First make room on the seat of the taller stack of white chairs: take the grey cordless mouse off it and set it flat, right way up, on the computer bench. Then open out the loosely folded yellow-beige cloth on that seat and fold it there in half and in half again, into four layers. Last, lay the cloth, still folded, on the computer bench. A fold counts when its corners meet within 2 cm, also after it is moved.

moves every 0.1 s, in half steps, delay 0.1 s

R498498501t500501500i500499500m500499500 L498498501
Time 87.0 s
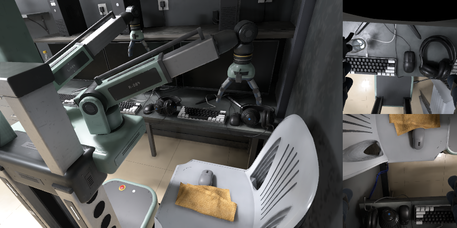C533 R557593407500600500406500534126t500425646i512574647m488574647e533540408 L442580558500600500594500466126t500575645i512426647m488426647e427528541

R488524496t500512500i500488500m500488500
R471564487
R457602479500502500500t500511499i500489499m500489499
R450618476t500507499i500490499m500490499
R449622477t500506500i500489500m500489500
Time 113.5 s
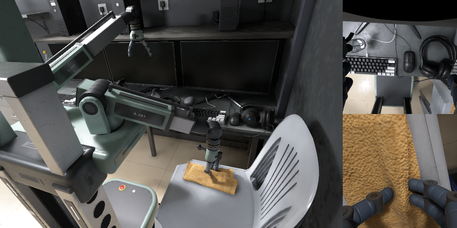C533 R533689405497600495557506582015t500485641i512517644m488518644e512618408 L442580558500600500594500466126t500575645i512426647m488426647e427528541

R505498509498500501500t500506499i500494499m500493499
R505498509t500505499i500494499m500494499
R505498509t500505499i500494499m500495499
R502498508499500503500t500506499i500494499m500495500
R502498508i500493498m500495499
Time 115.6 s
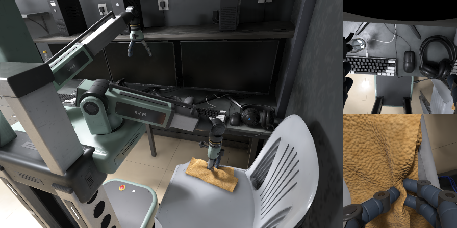C533 R536689408494599492557510582002t500491643i512512646m488509645e516619413 L442580558500600500594500466126t500575645i512426647m488426647e427528541

R495498496502498499500t500490502i500506501m500509502
R494498494503496498500t500489502i500507501m500510502
R496498493t500490501i500509501m500508501
R496500493501496497500t500494501i500509501m500507501
R496500493501496497500t500495500i500510500m500509500
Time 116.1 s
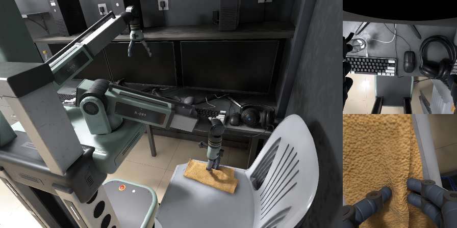C533 R535689407495600493555509583022t500479645i512519646m488518646e515618412 L442580558500600500594500466126t500575645i512426647m488426647e427528541

R496500493502496499500i500509500m500508500
R496500493502496499500t500495500i500510500m500510500
R496500493502496499500t500497500i500508500m500508500
R494500494503496498500t500495500i500509500m500510500
R494500494
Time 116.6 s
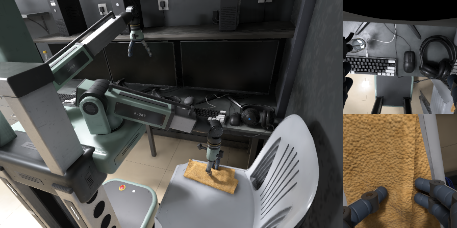C533 R534689406496600494553507585038t500474646i512529646m488528646e513618410 L442580558500600500594500466126t500575645i512426647m488426647e427528541

R497500495503496498500t500495500i500508500m500508500
R497500495i500506501
R496500493502498499500t500495500i500507501m500507501
R496500493t500496500i500505501
R496500493502500499500t500494500i500506500m500506500
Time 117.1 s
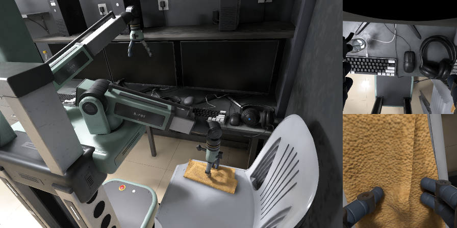C533 R533689404498600496551505586052t500468645i512537646m488537646e512618408 L442580558500600500594500466126t500575645i512426647m488426647e427528541

R494500494m500504500
R494500494t500494500i500506500m500506500
R494500494i500504500m500504500
R495500496500500500500t500495500i500505500m500505500
R495500496t500496500
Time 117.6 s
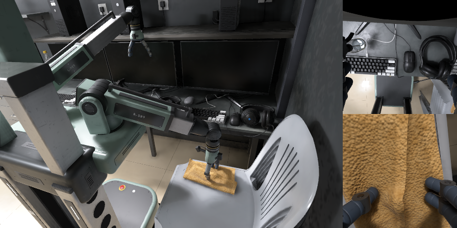C533 R533689403498600497551504586065t500461645i512543646m488543646e511618406 L442580558500600500594500466126t500575645i512426647m488426647e427528541

R494500494t500495500i500505500m500505500
R496500493t500496500
R496500493500500500500t500494500i500505500m500505500
R497500495
R494500494
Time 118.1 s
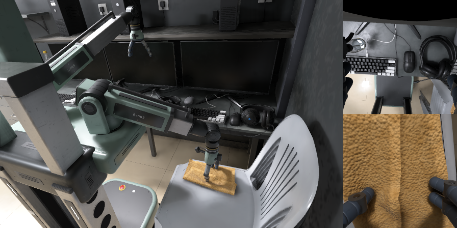C533 R532689401499600497551503586077t500455645i512549646m488549646e510618405 L442580558500600500594500466126t500575645i512426647m488426647e427528541

R494500494500500500500i500501501m500501501
Ri500500501m500499501
R498498497t500503500i500497500m500497500
Rt500508500i500492500m500492500
R499500498t500515499i500487500m500487500
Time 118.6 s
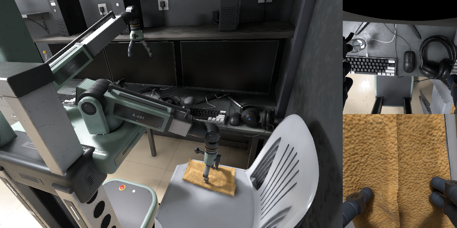C533 R531689400499600498551502586078t500454645i512550647m488550647e509618404 L442580558500600500594500466126t500575645i512426647m488426647e427528541

Rt500520497i500484499m500484499
Ri500486499m500487499
Rt500510499i500490499m500490499
Ri500493500m500493500
Rt500501501
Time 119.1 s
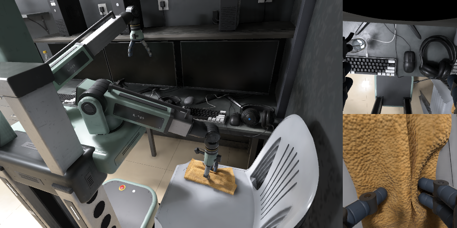C533 R531689400499600498551503586039t500475643i512531646m488531646e509618404 L442580558500600500594500466126t500575645i512426647m488426647e427528541

Rt500500501
hold
Rt500499501
Rm500500501
Ri500500501
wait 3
Rt500494501i500505500m500505500
Rt500482502i500515501m500515501
Rt500474501i500523500m500523500
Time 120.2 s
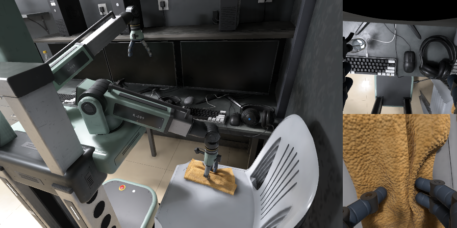C533 R531689400499600498551503586046t500469646i512532647m488532647e509618404 L442580558500600500594500466126t500575645i512426647m488426647e427528541

Rt500475500i500522500m500522500
Rt500480498i500519499m500518499
Rt500487498i500513499m500513499
Rt500491498i500509499m500509499
Rt500501500i500505499m500505499
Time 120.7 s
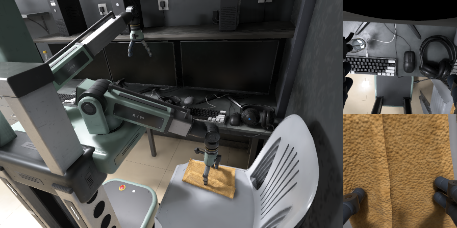C533 R531689400499600498551503586098t500441645i512557646m488557646e509618404 L442580558500600500594500466126t500575645i512426647m488426647e427528541

Rt500505501i500502499m500502499
Rt500510501i500499500m500498500
Rt500514501i500492502m500492502
Rt500519500i500486502m500486502
Rt500525498i500479501m500480501
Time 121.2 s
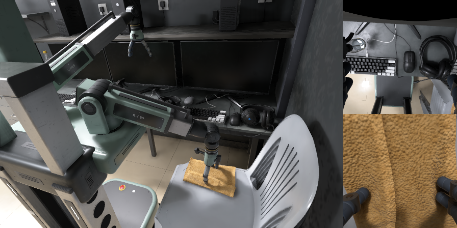C533 R531689400499600498551503586089t500451646i512557646m488557646e509618404 L442580558500600500594500466126t500575645i512426647m488426647e427528541

Rt500521497i500482500m500482500
Rt500511498i500489500m500489500
Rt500502500
Rt500506500i500490499m500490499
Rt500505500
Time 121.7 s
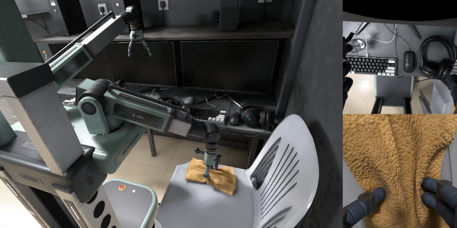C533 R531689400499600498551503586050t500472644i512538647m488538647e509618404 L442580558500600500594500466126t500575645i512426647m488426647e427528541

Rt500504500i500493499m500493499
Rt500502501i500496500m500496500
hold
Rt500500501i500499500m500499500
R495498496t500492503i500506502m500506502
R492498491t500472506i500522504m500522504
R488498484t500453502i500538502m500538502
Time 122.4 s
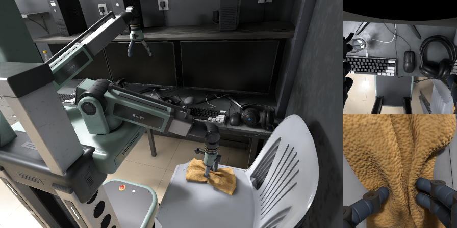C533 R531689400499600497551503586041t500474646i512532647m488532647e509617403 L442580558500600500594500466126t500575645i512426647m488426647e427528541

R489502481t500457498i500540498m500540498
R489506481t500467493i500533494m500533494
R490504483t500477491i500523493m500522493
R490500487t500485493i500515494m500514494
R492498491t500498499i500505498m500504498
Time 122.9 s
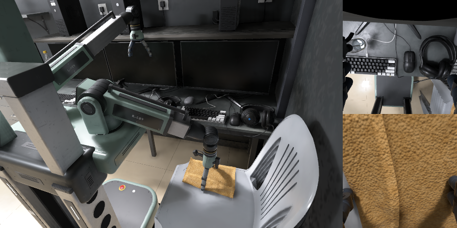C533 R529689396499600498551503586126t500420643i512580644m488580644e506618400 L442580558500600500594500466126t500575645i512426647m488426647e427528541

Rt500505503i500494502m500495502
Rt500508504i500491504m500492504
R499488498m500493503
R499474498
R499454498i500497501
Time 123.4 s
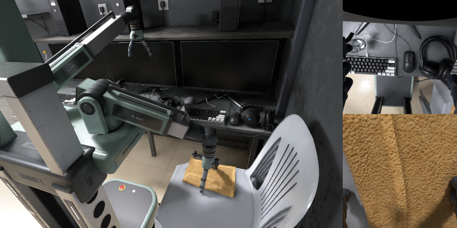C533 R528689395499600497551503586126t500424645i512576646m488576646e506617400 L442580558500600500594500466126t500575645i512426647m488426647e427528541

R499440503t500502500i500496500m500497500
R500436504t500512500i500487500m500487500
R501444506
R502460503t500511500i500489500m500488500
Rt500507500i500489500m500488500
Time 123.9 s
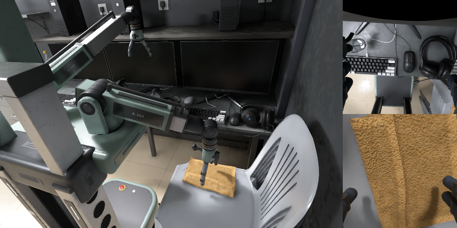C533 R528678395499600497551503586113t500434646i512564647m488564647e505608400 L442580558500600500594500466126t500575645i512426647m488426647e427528541

Rt500506500i500489500m500488500
Rt500506500i500489500m500488500
Rt500506500i500489500m500488500
Rt500507500i500489500m500488500
Rt500508500i500489500m500488500
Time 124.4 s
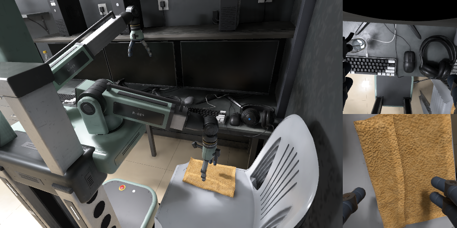C533 R528675396499600497551503586085t500445646i512547647m488546647e505607400 L442580558500600500594500466126t500575645i512426647m488426647e427528541

Rt500509500i500489500m500488500
Rt500509500i500488500m500490500
Rt500509500i500495500m500495500
Rt500509500i500495500m500496500
Rt500511500i500497500
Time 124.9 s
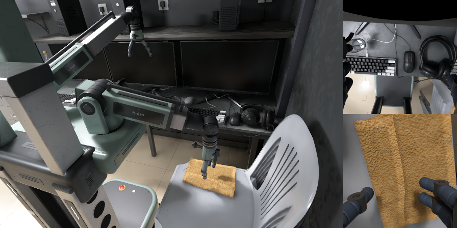C533 R528675396499600497551503586059t500457646i512534647m488532647e505607400 L442580558500600500594500466126t500575645i512426647m488426647e427528541

Rt500501499i500497499
Rt500509498i500491498m500492498
Rt500505500i500499500m500499500
R499500503500498500500t500507499i500497499m500497499
R501506509500494500500t500504501i500497501m500497501
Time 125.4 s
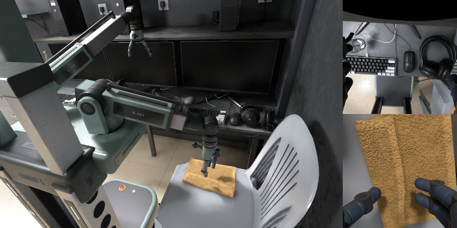C533 R528675396499600497551503586043t500468645i512528646m488527646e505607400 L442580558500600500594500466126t500575645i512426647m488426647e427528541

R501512513500490500500t500505500
R501514518498488501500i500496501m500496501
R501516518498488501500t500505500i500495500m500495500
R503516517498488501500t500505500i500495500m500495500
R502516515500488500500t500505500i500495500m500495500
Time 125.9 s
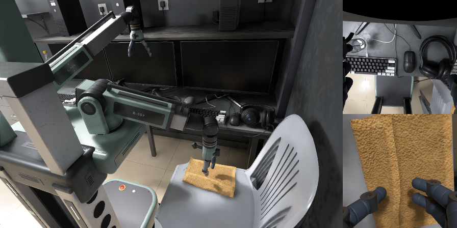C533 R529678398498600497545504589032t500474645i512523647m488523647e506609403 L442580558500600500594500466126t500575645i512426647m488426647e427528541

R501514513500488500500t500505500i500495500m500495500
R500520512498490501500t500505500i500495500m500495500
R502532511497492499500t500505500i500495500m500495500
R502540508t500505500i500495500m500495500
R500540504t500505500i500495500m500495500
